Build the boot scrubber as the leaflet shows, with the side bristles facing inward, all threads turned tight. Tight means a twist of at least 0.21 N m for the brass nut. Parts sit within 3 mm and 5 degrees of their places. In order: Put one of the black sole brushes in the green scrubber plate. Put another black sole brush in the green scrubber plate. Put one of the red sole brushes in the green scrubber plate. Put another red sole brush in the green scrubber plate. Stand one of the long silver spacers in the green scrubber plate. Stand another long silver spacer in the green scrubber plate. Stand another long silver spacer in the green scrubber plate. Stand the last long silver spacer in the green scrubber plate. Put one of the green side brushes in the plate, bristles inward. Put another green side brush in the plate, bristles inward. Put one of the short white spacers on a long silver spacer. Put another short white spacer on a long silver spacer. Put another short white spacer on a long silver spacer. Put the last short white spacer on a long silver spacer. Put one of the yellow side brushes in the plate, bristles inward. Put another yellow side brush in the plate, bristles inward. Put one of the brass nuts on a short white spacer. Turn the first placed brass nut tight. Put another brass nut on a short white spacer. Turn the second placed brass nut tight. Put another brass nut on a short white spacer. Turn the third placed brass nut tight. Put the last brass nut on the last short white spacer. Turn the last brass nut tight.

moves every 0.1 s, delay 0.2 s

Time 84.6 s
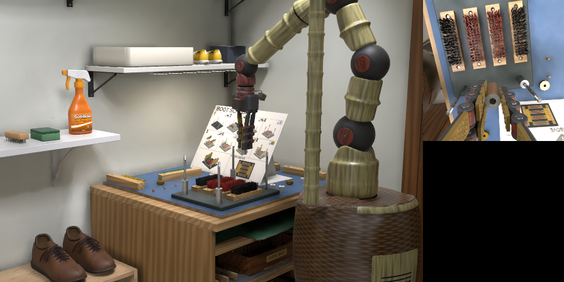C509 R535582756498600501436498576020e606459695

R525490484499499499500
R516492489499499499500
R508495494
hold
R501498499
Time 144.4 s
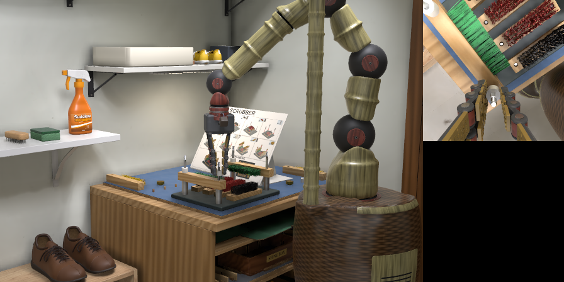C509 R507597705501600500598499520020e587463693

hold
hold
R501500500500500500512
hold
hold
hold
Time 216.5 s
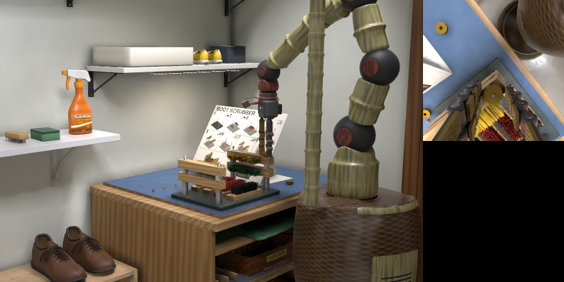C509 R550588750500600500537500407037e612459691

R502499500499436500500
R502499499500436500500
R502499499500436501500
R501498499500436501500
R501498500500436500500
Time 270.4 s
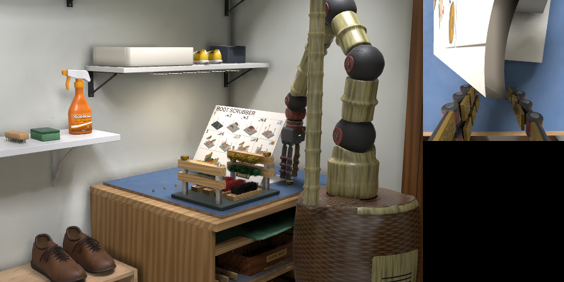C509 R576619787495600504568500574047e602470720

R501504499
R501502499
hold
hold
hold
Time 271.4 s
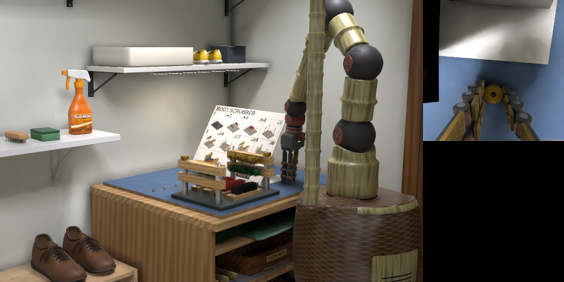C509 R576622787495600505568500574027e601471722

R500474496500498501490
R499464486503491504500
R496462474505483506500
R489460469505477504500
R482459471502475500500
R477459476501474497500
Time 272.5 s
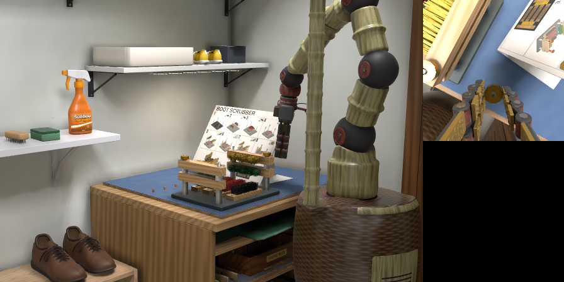C509 R563589767490599507513495599027e615461686

R471475466500472497500
R469482463499472498500
R469490460498472498500
R469495458498473498500
R469499457498473498500
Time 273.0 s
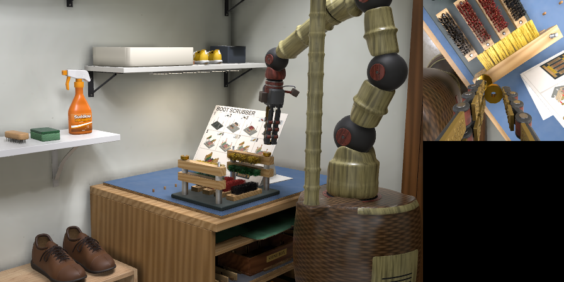C509 R548577750493600504466493594027e621460682

R468501457498473499500
R468502457497474499500
R468502457497474499500
R469502456497474499500
R469502456497474500500
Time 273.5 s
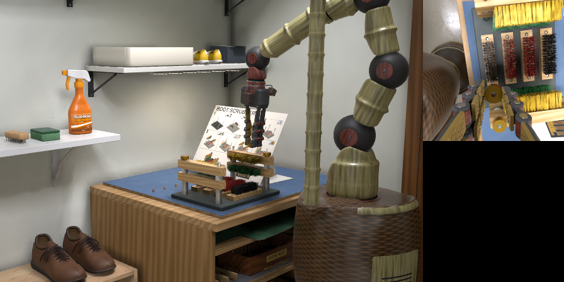C509 R530577726496600499424498566027e617460688

R469503458497475500500
R470504462497477501500
R474505469498482501500
R478503475498486501500
R484501481499491501500
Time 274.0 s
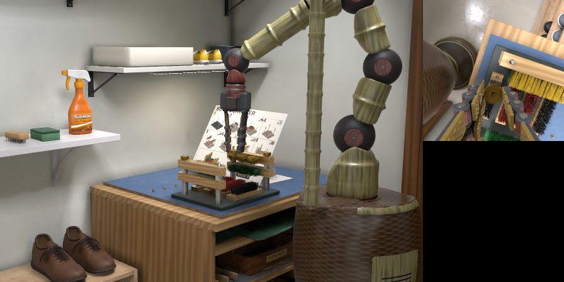C509 R516579708498600495406500533027e606460691

R489498486499495501500
R495498492
hold
hold
hold
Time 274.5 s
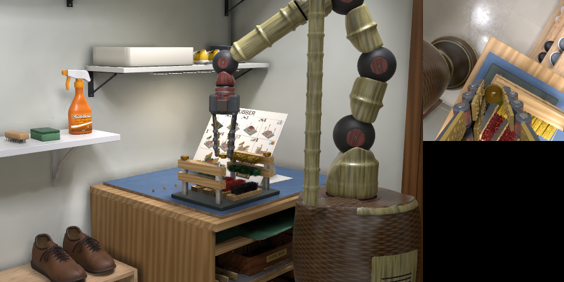C509 R510580701498600493402500522027e602461692

R496501505
R491503510500500501500
R492506510
R496508506
R500508502
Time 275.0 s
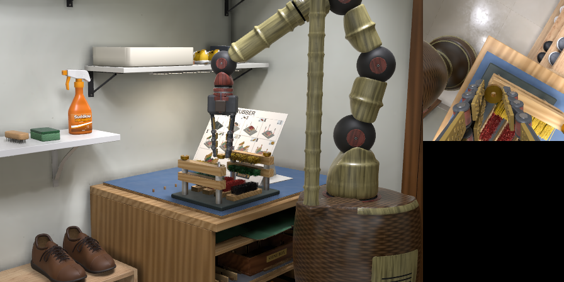C509 R507581704498600493402499522027e598461693

R502507500
R502507499
R501507499
R501504499
hold
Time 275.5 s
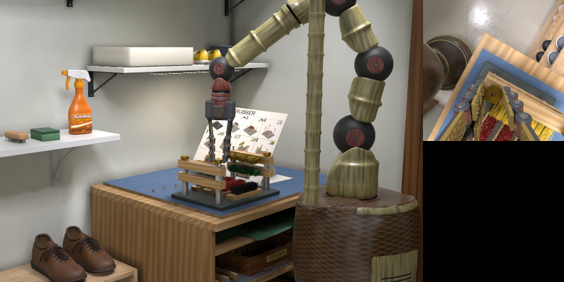C509 R507586705498600493402499522027e596462693

hold
R501498499
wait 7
R502498499500500500510
hold
hold
hold
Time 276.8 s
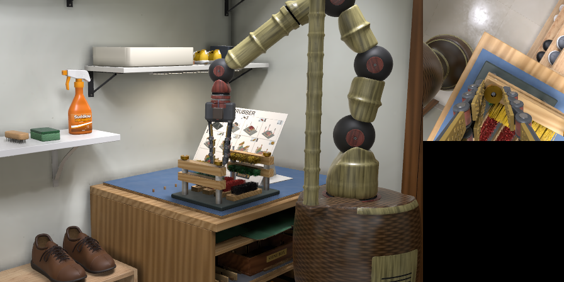C509 R507586705498600493403499522028e596462693

hold
R501499500
hold
hold
hold
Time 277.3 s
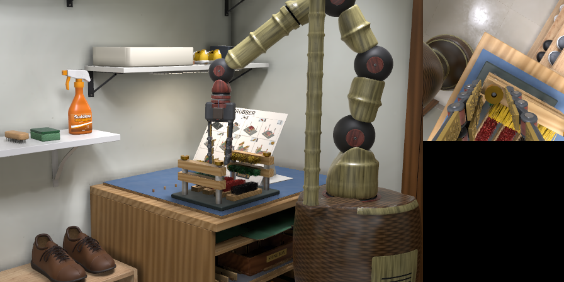C509 R507586705498600493402499522037e596462693

hold
hold
hold
R502498499
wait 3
R501499499503485500500
R501499499506469500500
R500499499506452500500
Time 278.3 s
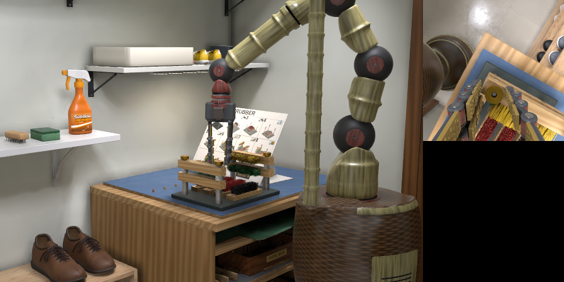C509 R507586705498600493402499521037e596462693

R500499499504442500500
R501499499502437499500
R502499499500439499482
R502498499500452500500
R502498500500468500500
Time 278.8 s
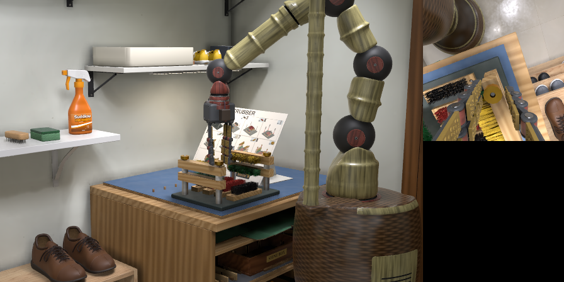C509 R506587704500600500423500436037e594462692

R502498499500484500500
hold
hold
hold
hold
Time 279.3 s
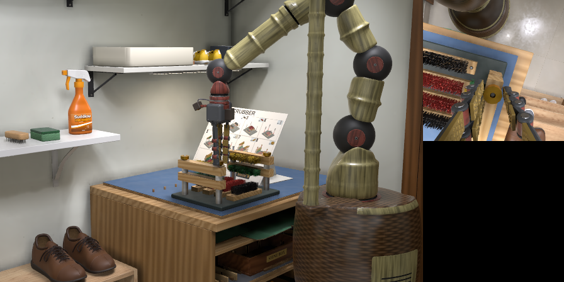C509 R507587704500600500455500411028e595462692

hold
R501499499500515501500
R501499499500531501500
R501499500500547501500
R501499500500557500500
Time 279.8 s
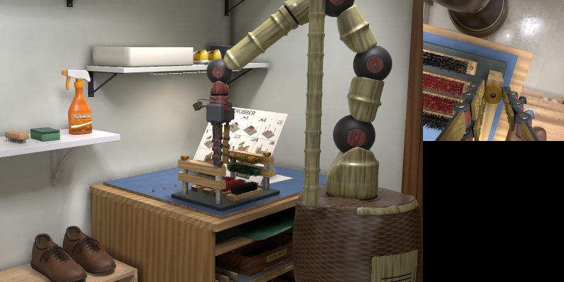C509 R507587704500600500443500418027e595462692

R501499500500562500500
R501499500500563501500
R501499500500564501500
R502499500500564501500
R502499500500564501500
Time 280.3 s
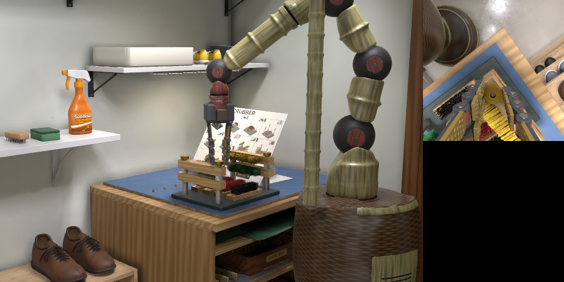C509 R506587704500600500401500514027e594462692

R502499499500563501500
R502499499500563500500
R503499499500563500500
R503499499501564500500
R503499499501564500500
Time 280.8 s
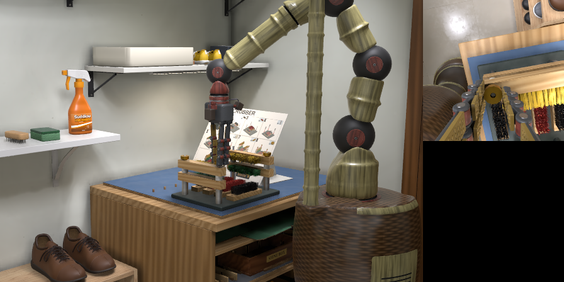C509 R506587705500600500458500591027e594462692

R503499498500563500500
R503499498500563501500
R502499498500563501500
R502499498500564500500
R502499498500564500500
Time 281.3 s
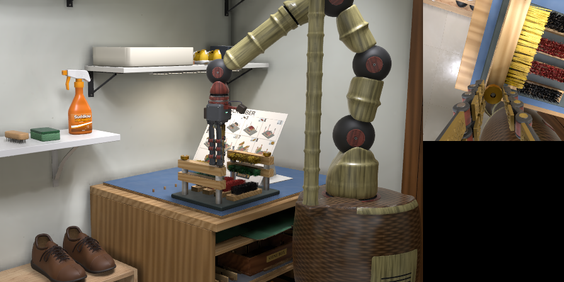C509 R506587705500600500562500579027e595462692

R502499497500563501500
R501499497500563501500
R501499497499563501500
R501499498499564501500
R501499498500564501500
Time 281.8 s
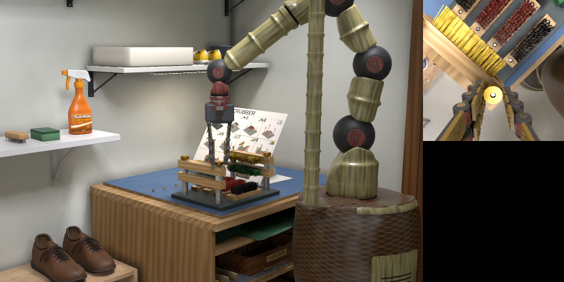C509 R507587705500600501598500480027e594462692

R501499498500564501500
R500499498500561501510
R500499498500547501500
R500499499500531501500
R501499499500515501500
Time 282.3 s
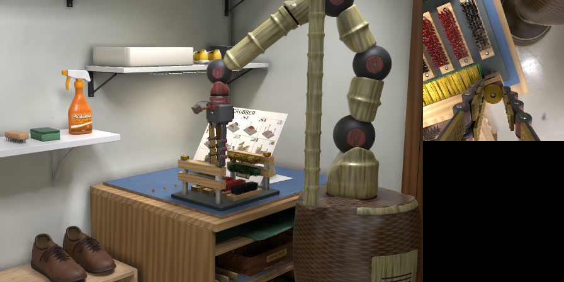C509 R507587705501600500529500404027e594462692

R501498499
hold
R502498500500500500500
hold
R501499499
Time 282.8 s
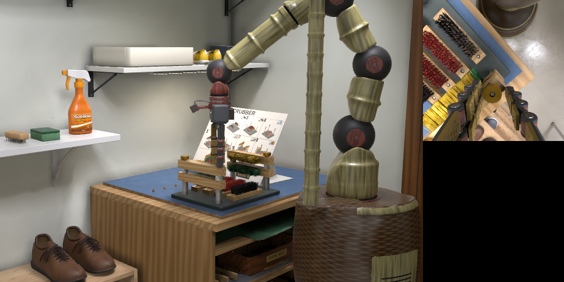C509 R506587704500600500510500401038e594462692

hold
hold
hold
R502498500500486500500
R502498500500471500500
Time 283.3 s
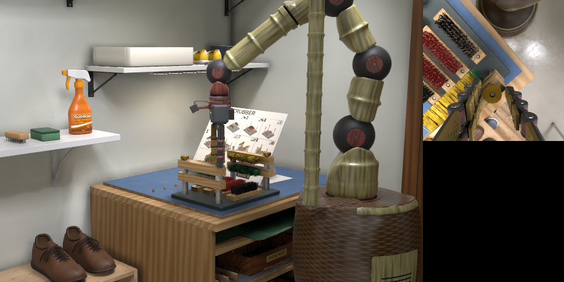C509 R506587704500600500510500400038e594462692

R501498500500455500500
R501498499500446500500
R501499499500441500500
R502499500500441500500
R502499500500441500500
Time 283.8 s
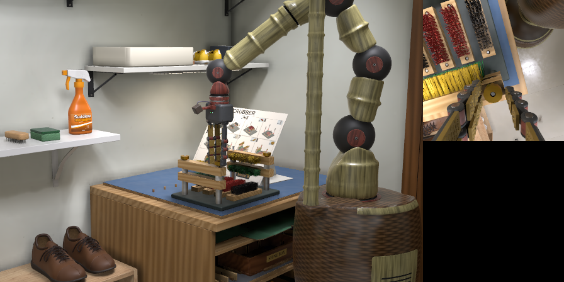C509 R506587704500600500576500435038e594462692

R502498500500440499500
R501498499500440499500
R501498500500440500500
R501499500500440500500
R502498500500440500500
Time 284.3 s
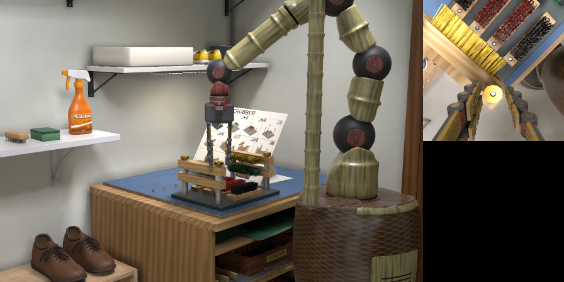C509 R506587704500600500598500522038e594462692

R502499499500440499500
R501498499500440499500
R501499500500440499500
R501498500500440500500
R502499500500440500500
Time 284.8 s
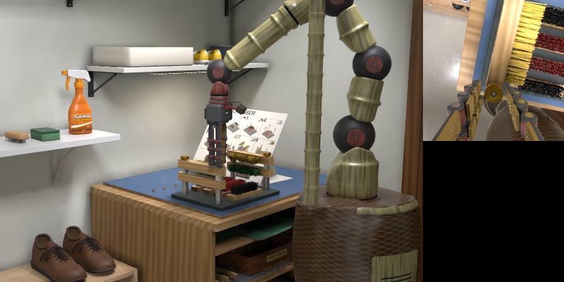C509 R506587704500600500530500595038e594462692

R501498499500440500500
R501498499500441500500
R501498499500441500500
R501499499500440500500
R501499499500440500500
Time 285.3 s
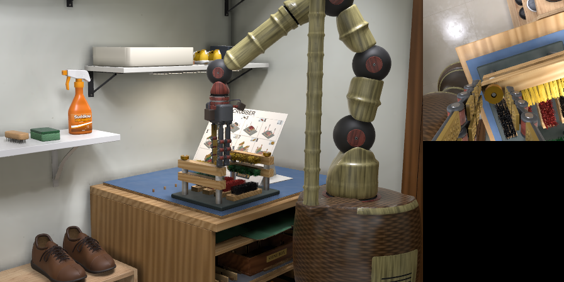C509 R506587704500600500433500574038e594462692

R501498500500440499500
R502498500500440500500
R502498499500440500500
R502499499500440500500
R501498499500440500500
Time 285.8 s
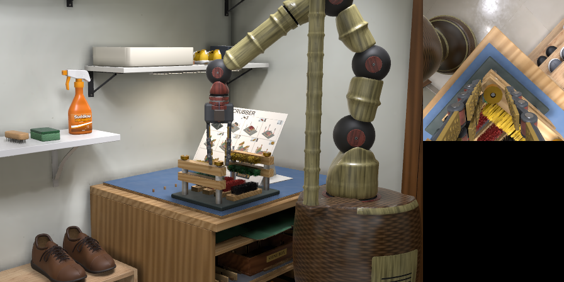C509 R506587705500600500402500480038e594462692

R501498499500443500482
R501498499500455500500
R502498500500470500500
R502498500500486500500
R502498500500495500500
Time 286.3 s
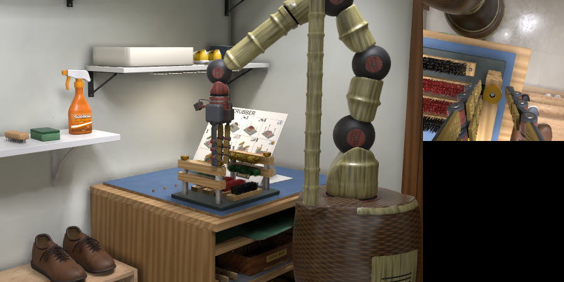C509 R506587704500600500460500408038e594462692

R501499499
hold
hold
hold
hold
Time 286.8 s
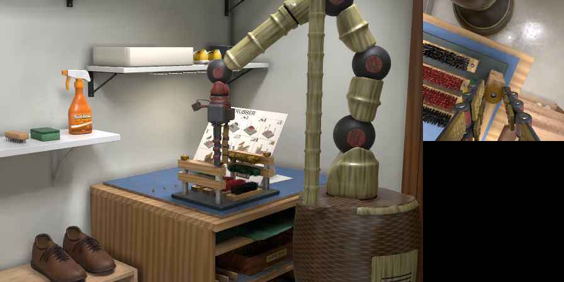C509 R507587705500600500464500407027e594462692

R501499499500514500490
R501499499500530500500
R501499499500545501500
R501499499500554501500
R501499499500560501500
R501499499500561500500
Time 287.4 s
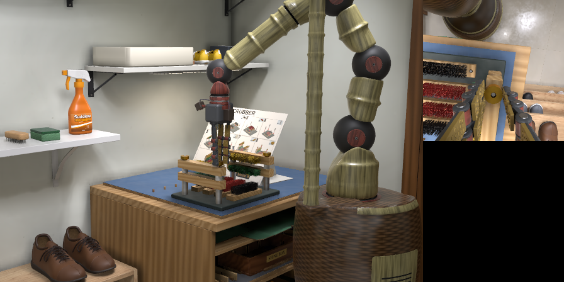C509 R507587705500600500428500431027e594462692

R501499499500560501500
R501499499500560501500
R501499499500560501500
R501499499500560501500
R501499499500560501500
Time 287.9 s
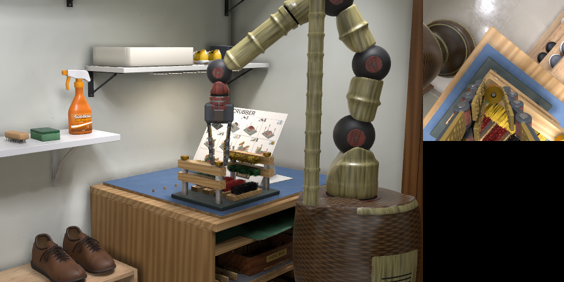C509 R506587705500600500404500528027e594462692

R502499499500560501500
R502499499501560501500
R502499499501560501500
R502499499500560500500
R502499499500560500500
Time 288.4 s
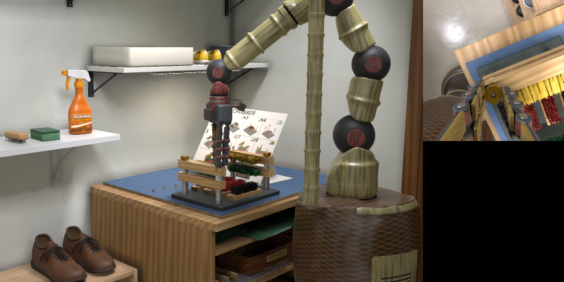C509 R506587705500600500476500597027e594462692

R502499499500560500500
R502499499500560501500
R502499498500560501500
R502499498500560501500
R502499498500560501500
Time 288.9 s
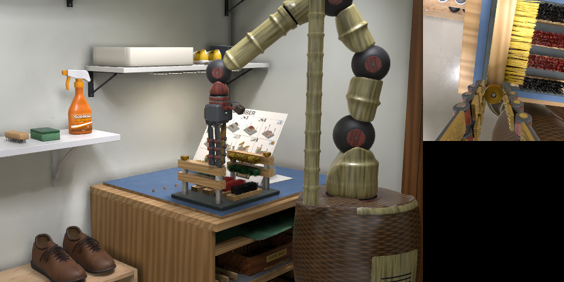C509 R506587705500600500572500570027e594462692

R502499498500560501500
R502499498500560501500
R502499498500560501500
R502499498500560501500
R501499498500560501500
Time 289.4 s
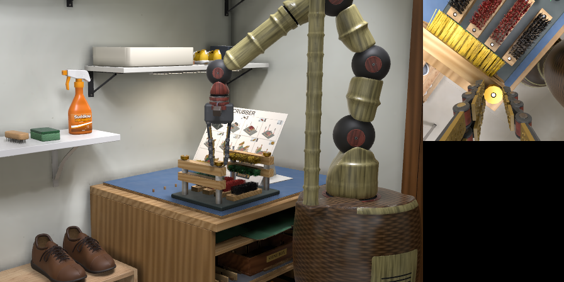C509 R507587705500600500596500473027e594462692

R501499498500560501500
R501499498500557501510
R501499498500545501500
R501499498500530501500
R501499498500515501500
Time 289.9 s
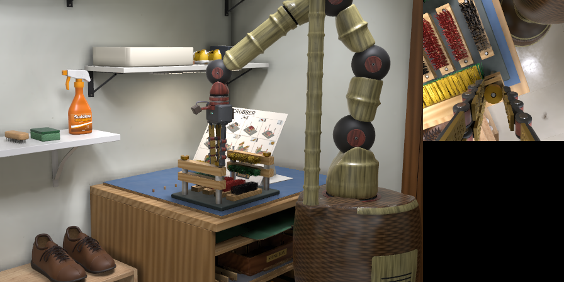C509 R507587705501600500523499403028e594462693

hold
hold
hold
hold
hold
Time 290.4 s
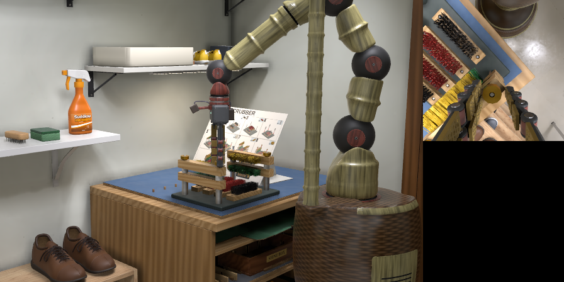C509 R507587704500600499510499400037e594462692

hold
R501498500500485500500
R502498500500469500500
R502498500500452500500
R502498499500442500500
R501498499500437500500
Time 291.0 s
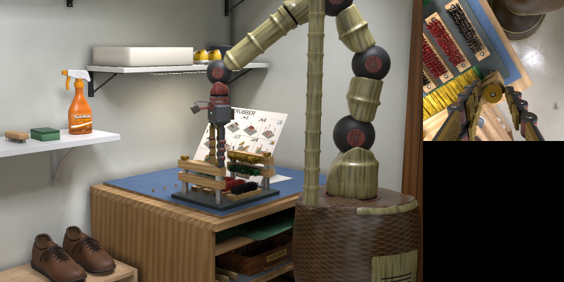C509 R507587705500600500545499411037e594462692

R501498499500436500500
R501499500500435500500
R502499500500435500500
R502499500500436500500
R501498500500436500500
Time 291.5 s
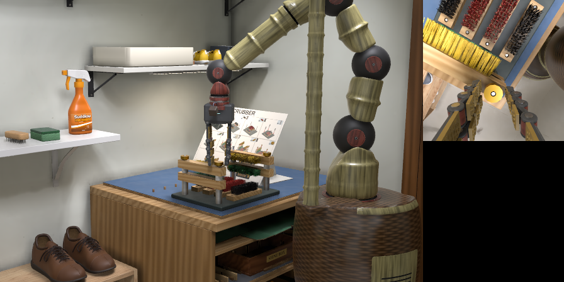C509 R507587704500600500600500501037e594462692

R501498500500435500500
R501498499500435499500
R501498499500436499500
R501498499500436500500
R501499500500435500500
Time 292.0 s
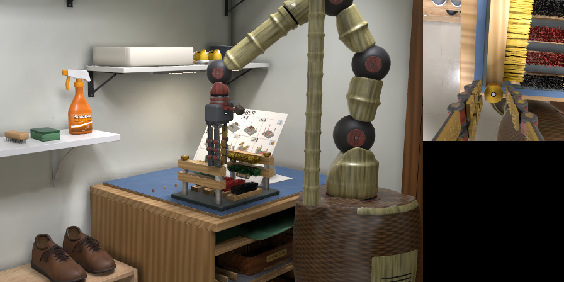C509 R506587704501600500543500591037e594462692

R502499500500435500500
R501498500500435500500
R501498499500436500500
R501498499500436500500
R502499499500436500500
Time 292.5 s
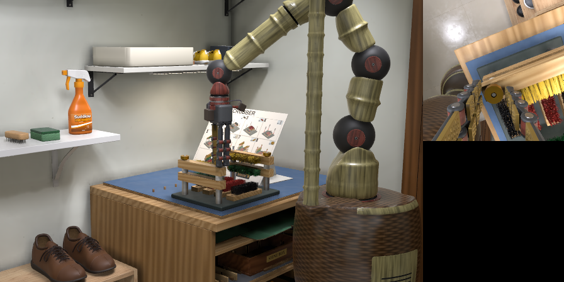C509 R506587705500600500437500577037e594461692

R502499500500435500500
R501498499500435500500
R501498499500435500500
R501498499500436500500
R502499500500436500500
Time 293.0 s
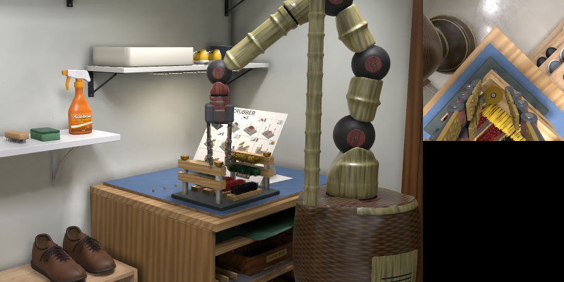C509 R506587704500600500403500476037e594461692

R502498500500438500482
R502498499500452500500
R501498499500468500500
R501499499500484500500
hold
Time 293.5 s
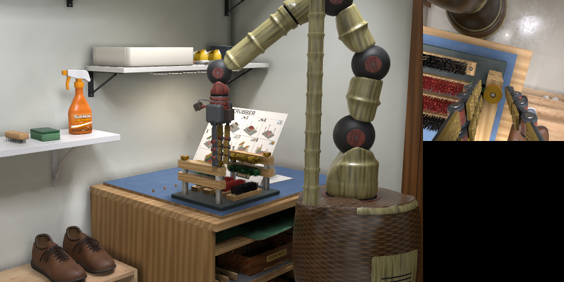C509 R507587704500600500459500409037e594461692

hold
hold
hold
hold
hold
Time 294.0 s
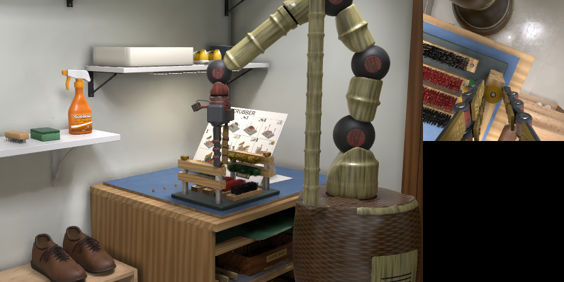C509 R506587705500600500463500407028e594461692

R502498499500515500500
R501498499500532500500
R501498499500549500500
R501498499500558501500
R502498499500564501500
R502498499500565501500
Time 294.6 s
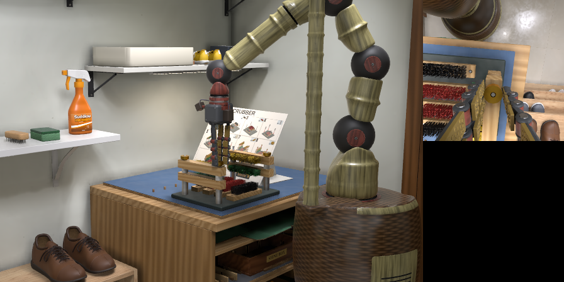C509 R506587705500600500418500442028e594461692

R501498498500566500500
R501498498500566500500
R501498498500566501500
R501498498500565501500
R501498498500565501500
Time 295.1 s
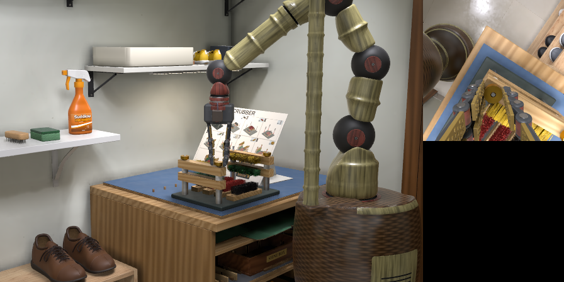C509 R506587705500600500408500539028e594461692

R501498498500566501500
R501498498500566501500
R501498498500565501500
R501498499500565501500
R501498499500566502500
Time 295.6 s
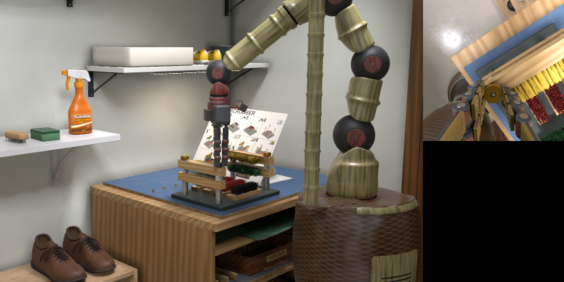C509 R507587705501600500506499600027e593461692

R501498499500566502500
R501498499500566501500
R501498499500565501500
R501498499500565501500
R501498499500565501500
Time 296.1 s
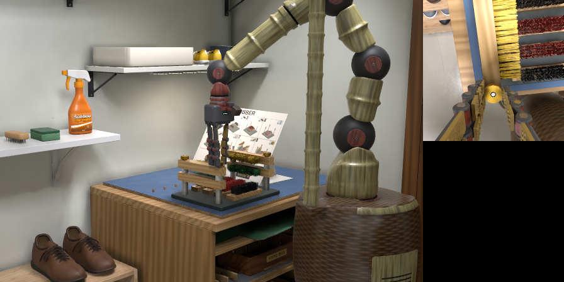C509 R507587705500600500588500548027e594461692

R501498499500565501500
R501498499500565501500
R501498499500565501500
R502498499500565501500
R502498499500562501510
